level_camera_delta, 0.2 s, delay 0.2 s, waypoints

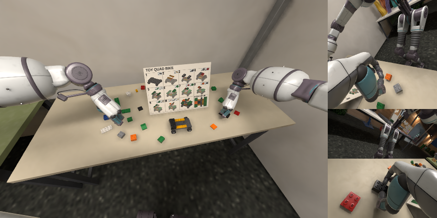R 407 597 447, 1 100 0, -61 1 -79, 13, tips 25 34 133, 26 80 135, 9 55 79. L -240 471 302, 0 100 1, -87 0 49, 0, tips 23 -49 132, 29 -66 135, 9 -55 79. Base. Head 6 51. Camera 606, 0 77 63, 100 0 0

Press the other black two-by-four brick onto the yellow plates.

R500485500500500500487t501512495i502486494m500500500 L501501501500500500501t503488494i501512493m500500504 B500500500 E498500
